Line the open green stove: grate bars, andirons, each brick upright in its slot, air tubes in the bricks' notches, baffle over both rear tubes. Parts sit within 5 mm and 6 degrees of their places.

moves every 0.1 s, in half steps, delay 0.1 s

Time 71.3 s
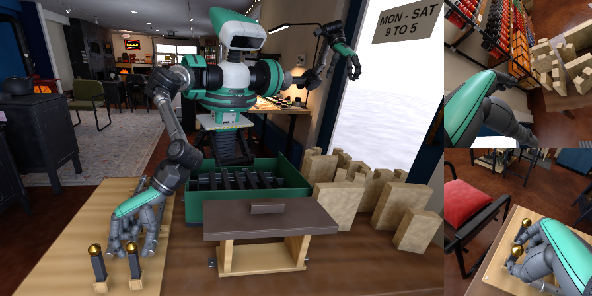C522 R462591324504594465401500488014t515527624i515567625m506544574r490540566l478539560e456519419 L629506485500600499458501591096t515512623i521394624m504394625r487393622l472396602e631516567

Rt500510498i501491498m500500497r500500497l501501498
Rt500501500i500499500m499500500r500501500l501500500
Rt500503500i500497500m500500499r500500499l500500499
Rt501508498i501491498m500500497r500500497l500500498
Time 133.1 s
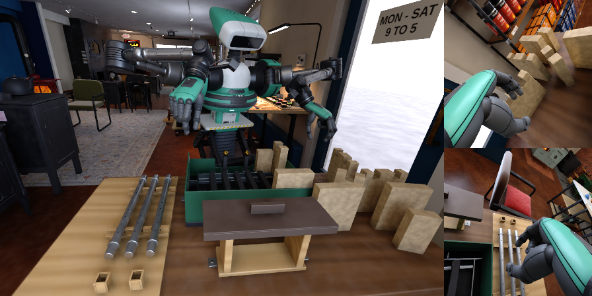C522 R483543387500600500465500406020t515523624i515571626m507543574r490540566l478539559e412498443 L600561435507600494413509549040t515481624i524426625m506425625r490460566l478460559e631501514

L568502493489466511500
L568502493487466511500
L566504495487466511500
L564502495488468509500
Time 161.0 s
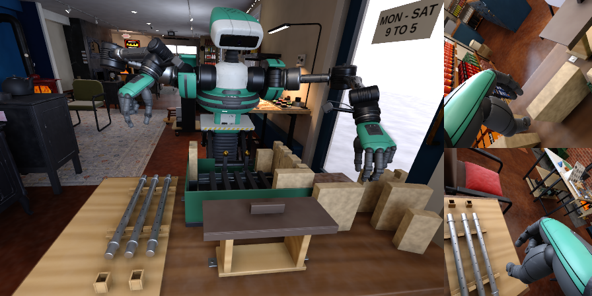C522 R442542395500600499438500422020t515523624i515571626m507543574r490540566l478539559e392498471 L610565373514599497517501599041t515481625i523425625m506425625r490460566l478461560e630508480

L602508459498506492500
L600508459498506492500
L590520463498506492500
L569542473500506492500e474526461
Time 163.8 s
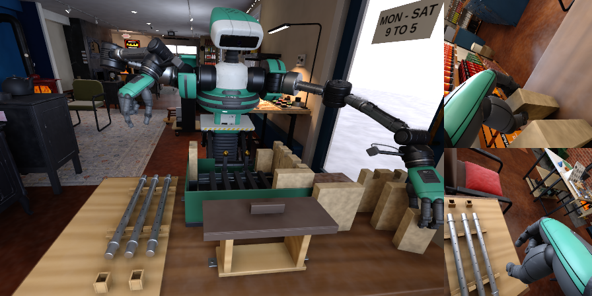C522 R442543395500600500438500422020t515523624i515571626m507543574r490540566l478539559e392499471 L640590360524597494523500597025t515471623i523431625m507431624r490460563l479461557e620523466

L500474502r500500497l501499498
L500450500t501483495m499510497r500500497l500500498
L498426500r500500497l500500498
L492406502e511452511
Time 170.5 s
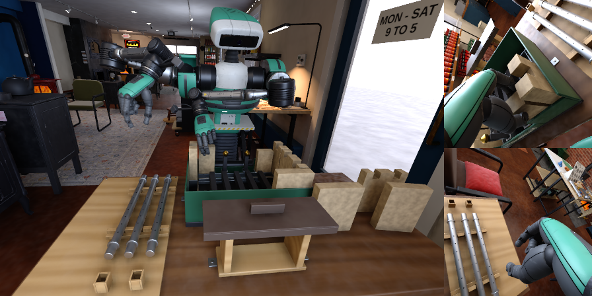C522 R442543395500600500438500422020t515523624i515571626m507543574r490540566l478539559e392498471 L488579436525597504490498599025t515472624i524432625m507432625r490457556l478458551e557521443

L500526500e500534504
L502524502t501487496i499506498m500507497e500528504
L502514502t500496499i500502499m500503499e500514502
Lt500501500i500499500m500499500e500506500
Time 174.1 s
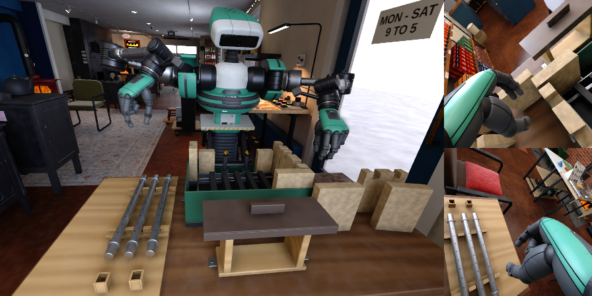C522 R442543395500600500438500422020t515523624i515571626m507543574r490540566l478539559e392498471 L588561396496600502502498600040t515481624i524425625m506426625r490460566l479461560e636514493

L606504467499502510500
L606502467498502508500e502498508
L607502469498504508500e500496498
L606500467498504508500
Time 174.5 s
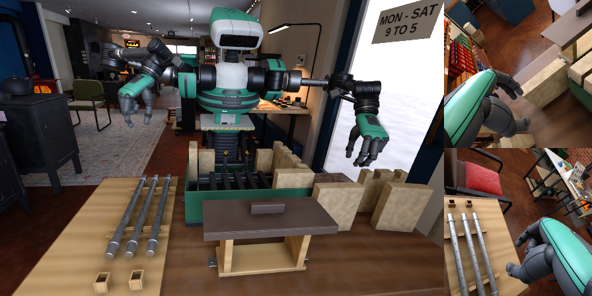C522 R442543395500600500438500422020t515523624i515571626m507543574r490540566l478539559e392498471 L609562390489599502503498600040t515481624i524425625m506426625r490460566l479461560e637515496

L606504467500504508500
L604504467498504508500
L603504469498502508500
L593504471498502506500
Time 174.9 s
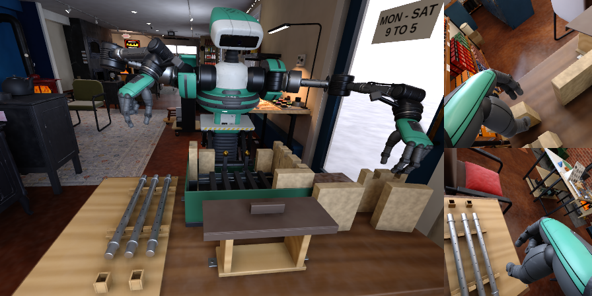C522 R442543395500600499438500422020t515523624i515571626m507543574r490540566l478539559e392499471 L634562382481598502507499600040t515481624i524425625m506426625r490460566l479461560e634516488

L563516481500502504500
L534524490
L514518497
hold
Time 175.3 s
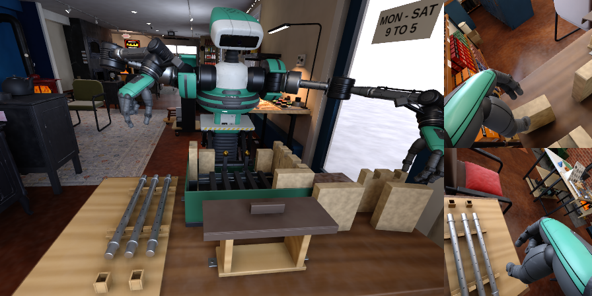C522 R442543395500600500438500422020t515523624i515571626m507543574r490540566l478539559e392499471 L643566379479598503508499600040t515481624i524425625m506426625r490460566l479461560e631518481

hold
hold
L502514502498498500500
L502528504496498498500
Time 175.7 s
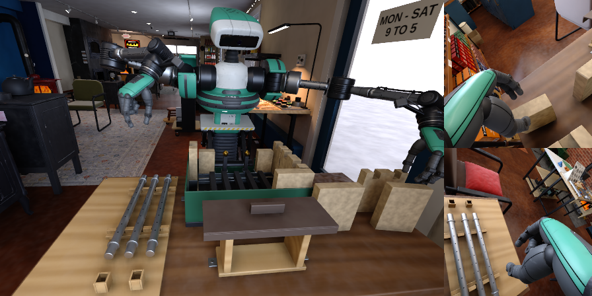C522 R442543395500600500438500422020t515523624i515571626m507543574r490540566l478539559e392499471 L644567379479598502507499600040t515481624i524425625m506426625r490460566l479461560e631519482

L502538504
L502542502t500498500i500501500m500501500
L500540502t500497500
L498534500t500489499i500504500m500505499r500500498l500500498e498504500
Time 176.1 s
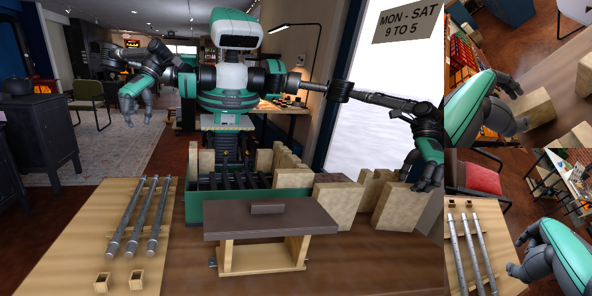C522 R442543395500600500438500422020t515523624i515571626m507543574r490540566l478539559e392499471 L644576380480598501507501600038t515479624i524426625m506426625r490460566l479461560e631522483

L500518500t500499500i500500501m500501500r499500500l501500500
L500504500t500493499i500504500m500504500r500500499l500500499
Lt500505501i500499500m500499501r500500501l500500501
Lt500501501i500503500m500498501
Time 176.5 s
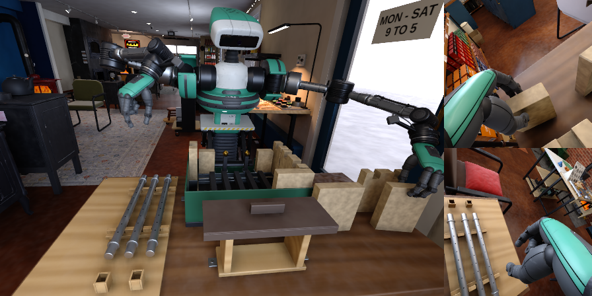C522 R442543395500600500438500422020t515523624i515571626m507543574r490540566l478539559e392499471 L644579379480598501507501600030t515474624i524429625m506429625r490460565l478461559e631522482

Lt500498501i500506500m500498500
Li500505500
Lt500495500i500498500
Lt500494498i500503499m500503499
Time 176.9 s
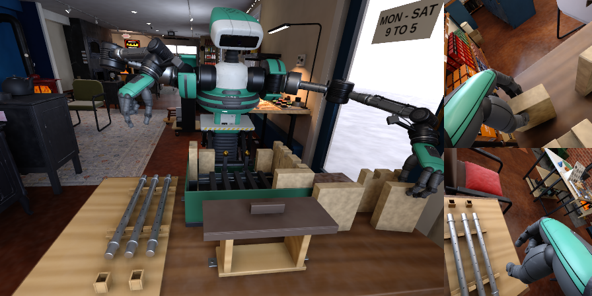C522 R442543395500600500438500422020t515523624i515571626m507543574r490540566l478539559e392499471 L644579379480598501507501600030t515473625i524430626m506427625r490460566l478461560e631522482

Lt501486496i499510498m500508498r500500498l501500498
Lt502477492i498515497m500512497r500500497
Lt502475491i498515496m500511497r500500497l501500497
L500496502t503474491i498515496r500500497
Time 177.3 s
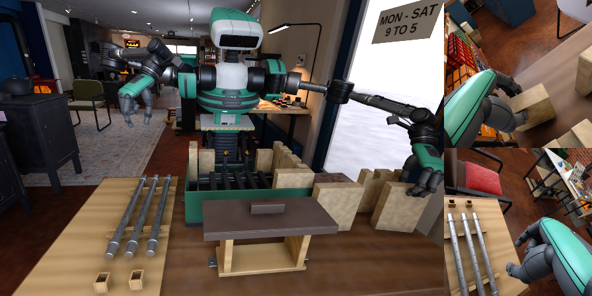C522 R442543395500600500438500422020t515523624i515571626m507543574r490540566l478539559e392499471 L644579379480598501507501600025t515470624i524431626m506430625r490460563l479461557e631522482

L500488502m499511497r500500497l501500497
L500474500r500500497
L500446500498498500500m499511496r500500497l500500498
L498422500r500499497l500500498
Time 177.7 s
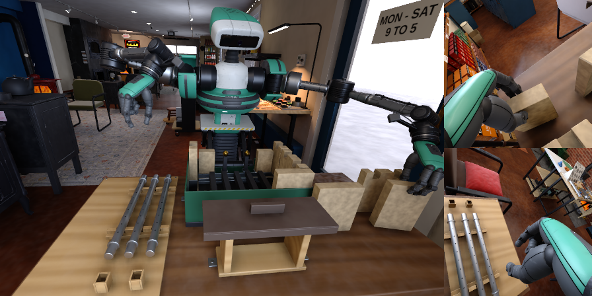C522 R443543395500600500438500422020t515523624i515571626m507543574r490540566l478539559e392499471 L644574379480598501506501600025t515470624i524431626m506430625r490460560l479461554e632520483

L500396502
L496384502m500511496r500499498l500499498
L488382501
L476388501e498460494
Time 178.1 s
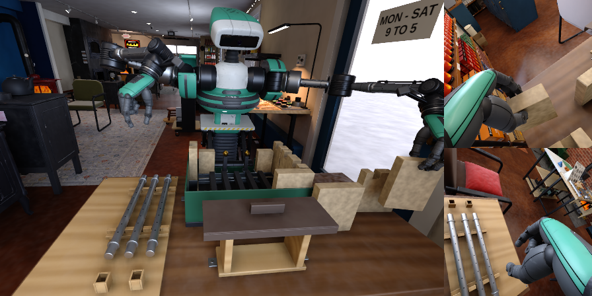C522 R442543395500600500438500422020t515523624i515571626m507543574r490540566l478539559e392499471 L644554380480598500506501600024t515470624i524431626m506431625r490459557l479460552e632516484

L456394502r499499499l500499499e498460502
L438406503500498500500
L418422502500496500500
L404444503500496500500r500498499l500499499
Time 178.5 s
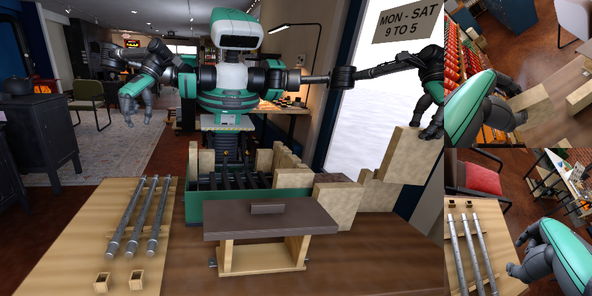C522 R442543395500600500438500422020t515523624i515571626m507543574r490540566l478539559e392499471 L630532380481598500504501600024t515470624i524431626m506431625r490458556l478459551e632507485

L394464503500496500500
L390478504e500486502
L388488504500496500500
L388492504
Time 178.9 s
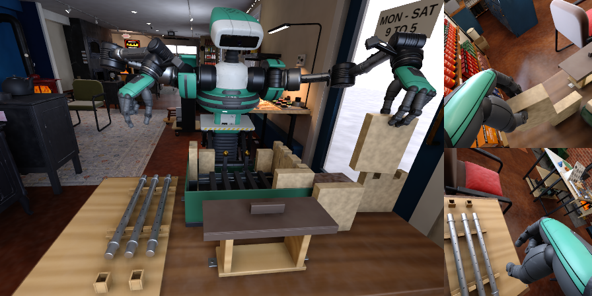C522 R442543395500600500438500422020t515523624i515571626m507543574r490540566l478539559e392498471 L607527380481598499501501600024t515470624i524431626m506431625r490457555l478458550e632505485

L388496504500496502500
L388494504500496502500
L388494504500496500500e480484469
L390494504500496500500e474478465
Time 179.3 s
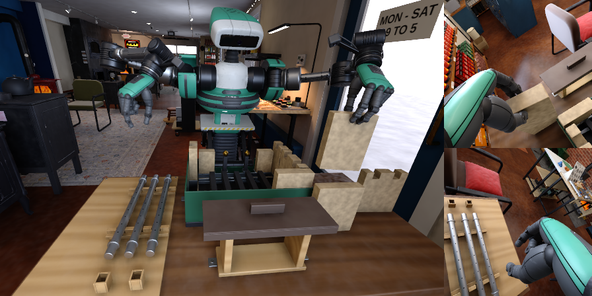C522 R442543395500600500438500422020t515523624i515571626m507543574r490540566l478539559e392498471 L582527381481598499498501600024t515470624i524431626m506431625r490457555l478458550e629503480

L388492504500496502500e472478463
L388494504500496502500e464480454
L390492502498496500500e460478454
L390494502500496500500e454478452
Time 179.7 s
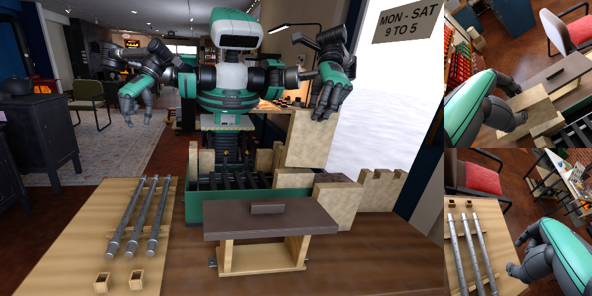C522 R442543395500600500438500422020t515523624i515571626m507543574r490540566l478539559e392498471 L557527381480598498495501600024t515470624i524431626m506431625r490457555l478458550e621498471

L390494504500496500500e445478449
L388494504500496500500e442476453
L388492504498496500500
L390498504500496500500
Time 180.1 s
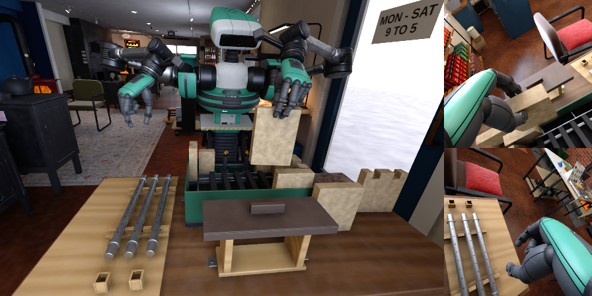C522 R442543395500600500438500422020t515523624i515571626m507543574r490540566l478539559e392499471 L533527382481598498492501600024t515470624i524431626m506431625r490457555l478458550e608493460

L390502504498496500500
L394518503498496500500e424490462
L402538503500496502500e426498466
L412554502500496502500
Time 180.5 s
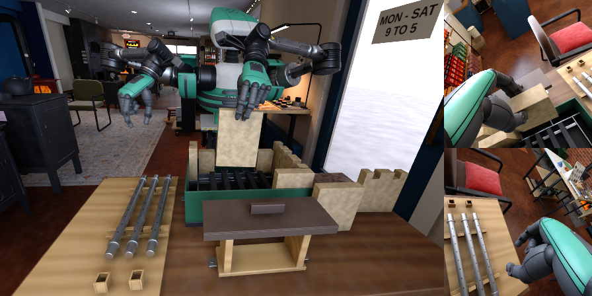C522 R442543395500600500438500422020t515523624i515571626m507543574r490540566l478539559e392499471 L509531382480598497489501599024t515470624i524431626m506431625r490457555l478458550e592492451

L432576503
L452588502498498500500
L474586501e477532485
L490574501e490528491
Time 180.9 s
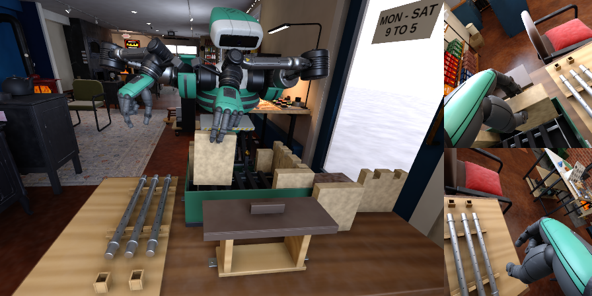C522 R442543395500600500438500422020t515523624i515571626m507543574r490540566l478539559e392498471 L498550382481598497488501599024t515470624i524431626m506431625r490457555l478458550e583499446

L498550502t505475490i498516495m500511495e496520494
L500530504e498514496
Le500500500
L500500502
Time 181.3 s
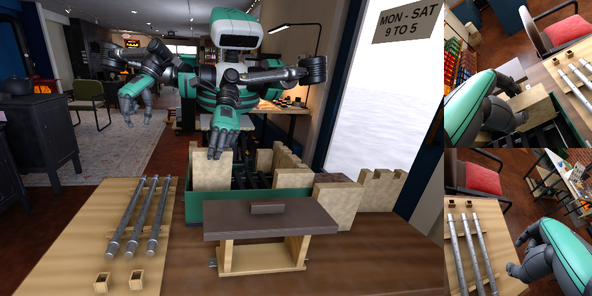C522 R442543395500600500438500422020t515523624i515571626m507543574r490540566l478539559e392498471 L497559383480598497488501599024t516471624i523431626m506431624r490457555l478458550e582502445

L500494502
hold
Lt503475491
hold
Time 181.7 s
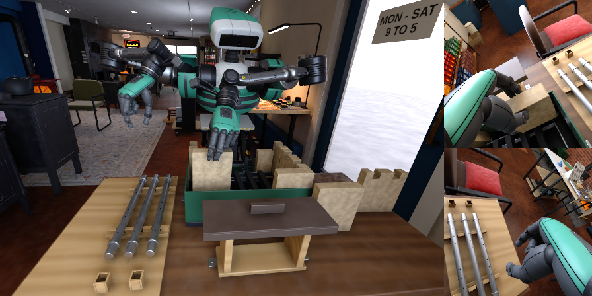C522 R442543395500600500438500422020t515523624i515571626m507543574r490540566l478539559e392498471 L497559383480598497488501599024t516471624i523431626m506431624r490457555l478458550e582502445

L500496498
L498500492
L491506486
L487512479502502498500
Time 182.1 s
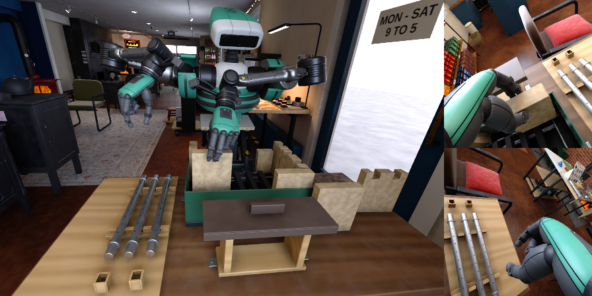C522 R442543395500600500438500422020t515523624i515571626m507543574r490540566l478539559e392498471 L496560381480598497488501599024t516471624i523432626m506431624r490457555l478458550e581503444

L487514475
L489514479500502500500
L495516488
L498518498
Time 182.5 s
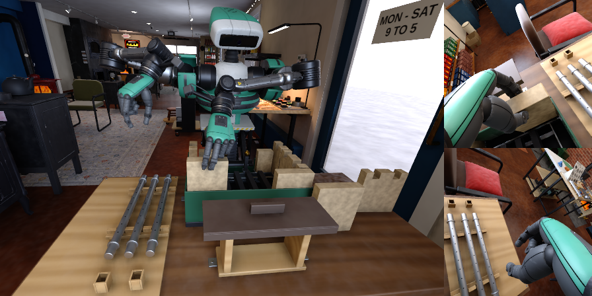C522 R442543395500600500438500422020t515523624i515571626m507543574r490540566l478539559e392498471 L494564376481598498489500599024t516471624i523432626m506431624r490457555l478458550e576506443

L500516502t502475491
L502512502
L502506502
hold
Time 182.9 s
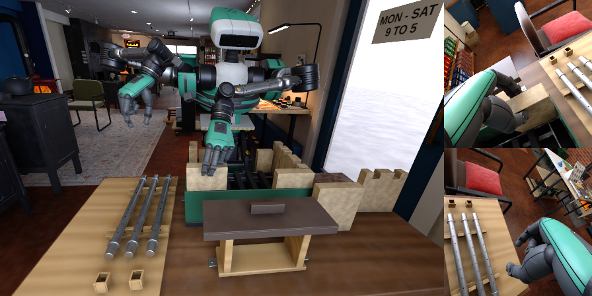C522 R442543395500600500438500422020t515523624i515571626m507543574r490540566l478539559e392498471 L494568376481598498489500599024t516471624i523432626m506431624r490457555l478458550e576508443

hold
hold
hold
L500506502
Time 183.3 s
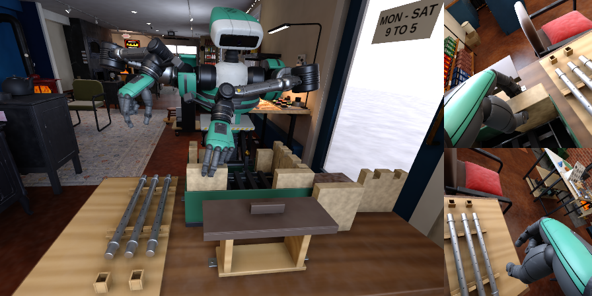C522 R442543395500600500438500422020t515523624i515571626m507543574r490540566l478539559e392498471 L494568376481598498489500599024t516471624i523432626m506431624r490457555l478458550e576508443

L500516502
L502522502
L502522502t501481494i499511497m500508497e500502500
L502512502t500493498i500504499m500503499e500500500
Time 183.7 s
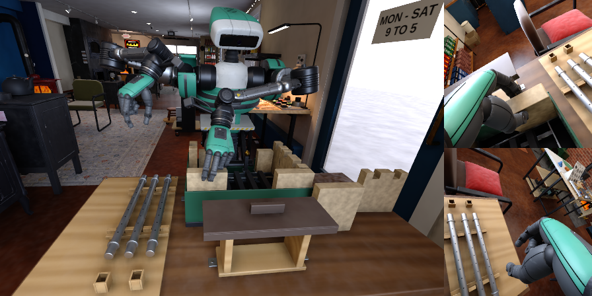C522 R442543395500600500438500422020t515523624i515571626m507543574r490540566l478539559e392498471 L494573376481598498489500599025t515471624i523432626m506431624r490457555l478458550e576510443

L500500502t500501500i500499500m500499500
Lt500501500i500499500m500499500
Lt500501500i500498500m500498500
Lt500502500i500498500m500498500
Lt500506500i500496500m500495500r500501501l500501501
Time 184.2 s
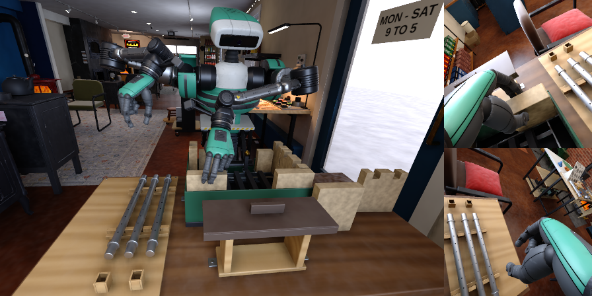C522 R442543395500600500438500422020t515523624i515571626m507543574r490540566l478539559e392498471 L494573377481598498489500599030t515474624i524429626m506428625r490457555l478458550e576510443

Lt500506500i500497500m500496500r500501502l501503503
Li500499500m500499501r500502506l500501504
Lm500502501r500501504l500500505
L500496500m500502500r500501506l501501505
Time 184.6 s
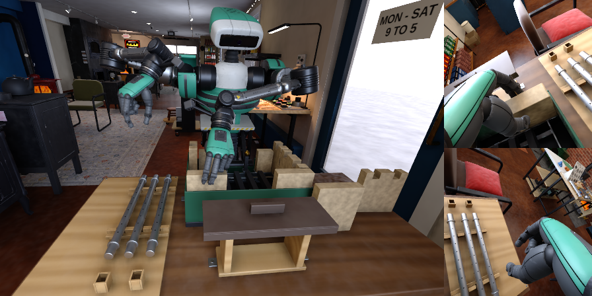C522 R442543395500600500438500422020t515523624i515571626m507543574r490540566l478539559e392498471 L494573377481598498489500599038t515479624i524426626m506426626r490459560l478460555e576510443

L500484500r500501505
L502468500t500502500i500499500m500499500r500502503l501501503
L514448503500500498500m500498500r500500502
L530436506
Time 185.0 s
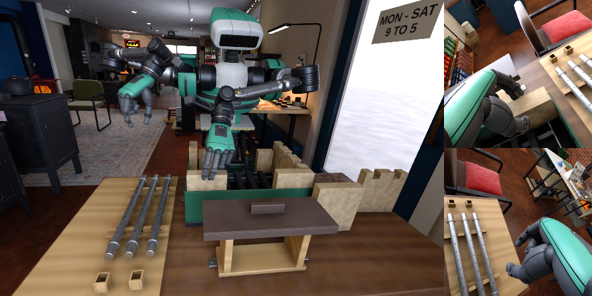C522 R442543395500600500438500422020t515523624i515571626m507543574r490540566l478539559e392498471 L495567377481598498489500599040t515481624i524426626m506426625r490460565l479461559e577507443

L563454511502500498500e559472517
L595484517502500496500e581476526
L609500519502502496500
L609502521502502496500
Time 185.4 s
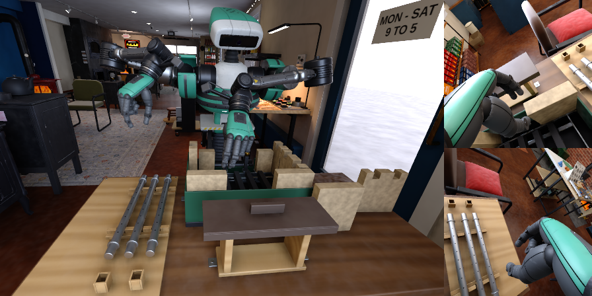C522 R442543395500600500438500422020t515523624i515571626m507543574r490540566l478539559e392499471 L513561380484599498490500599041t515481624i524425626m506425625r490460566l479461559e593503448

L607502521502502496500
L605500521502502496500e581496550
L605500521502500496500e575496554
L607500521500500494500e571502559
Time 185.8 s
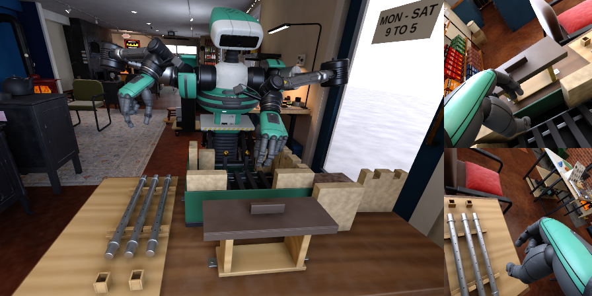C522 R442543395500600500438500422020t515523624i515571626m507543574r490540566l478539559e392499471 L537562384486599499490500600041t515481624i524425626m506425625r490460566l479461559e612503459

L607502521502502494500e567506563
L607502519502502496500e561504567
L607500519502500496500
L605500521502500496500
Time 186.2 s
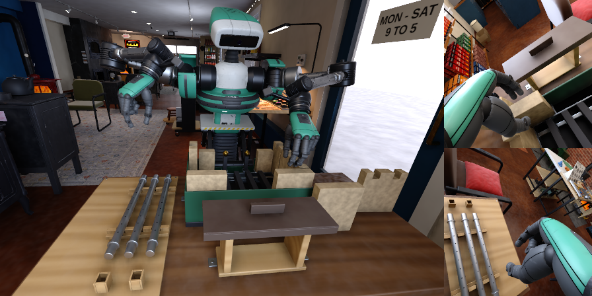C522 R442542395500600499438500422020t515523624i515571626m507543574r490540566l478539559e392498471 L561561388490599499491500600041t515481624i524425626m506425625r490460566l479461559e625504474

L605504521502502496500
L607502519500502496500
L607502521502502496500
L607500521502500496500
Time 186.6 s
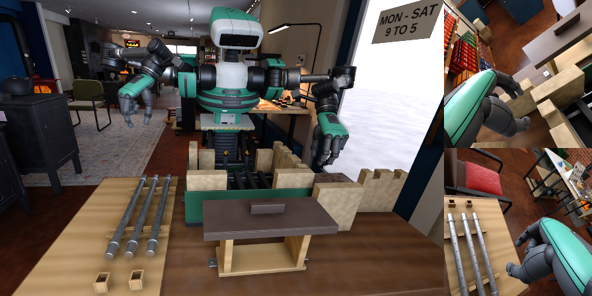C522 R442543395500600500438500422020t515523624i515571626m507543574r490540566l478539559e392498471 L582562392492600499492500600041t515481624i524425626m506425625r490460566l479461559e632507485

L605498519500500496500
L605500519500502496500
L607502519502502494500
L607502521
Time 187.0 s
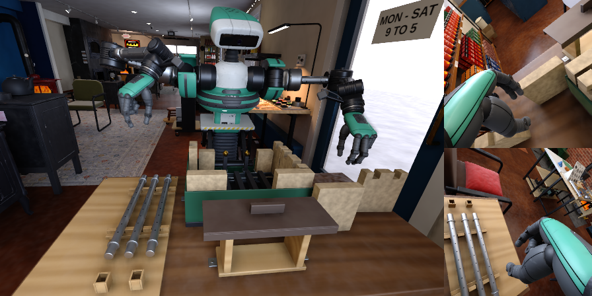C522 R442543395500600500438500422020t515523624i515571626m507543574r490540566l478539559e392498471 L608563397496600500493500600041t515481624i524425626m506425625r490460566l479461559e638512502

L607500521500500496500
L605500519500500496500
L601502517502502496500
L591504515502502496500
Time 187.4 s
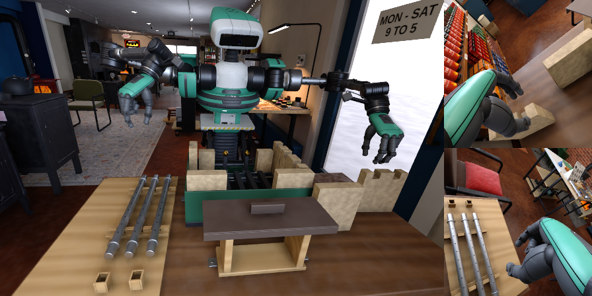C522 R442543396500600500438500422020t515523624i515571626m507543574r490540566l478539559e392498471 L632563401498600500494500600041t515481624i524425626m506425625r490460566l479461559e639514510

L563516513500500496500
L532524506
L512518503
hold
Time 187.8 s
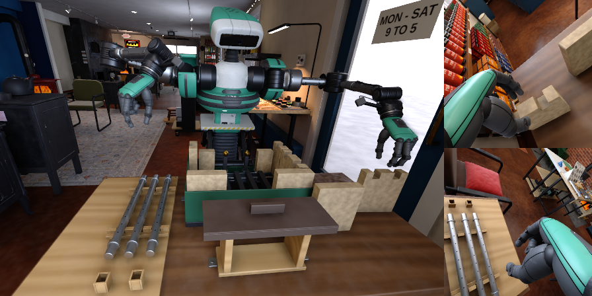C522 R442543395500600500438500422020t515523624i515571626m507543574r490540566l478539559e392498471 L641567402500600500494500600041t515481624i524425626m506425625r490460566l479461559e639515511

hold
hold
L500514496
L502528494500500498500
L502540496
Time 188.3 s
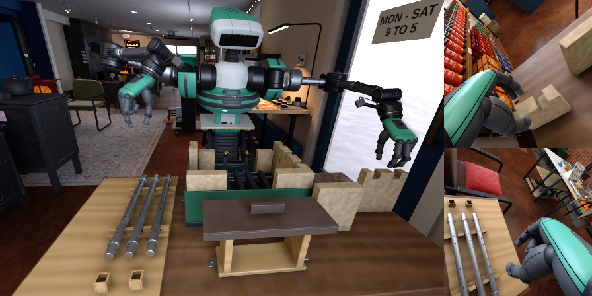C522 R442543396500600500438500422020t515523624i515571626m507543574r490540566l478539559e392498471 L641569402500600500494500600041t515481624i524425626m506425625r490460566l479461559e639515511

L500546498t500498500i500502500m500502500
L500542498498500500500t500495500i500503500
L500534500t500498500i500501500
L500520502
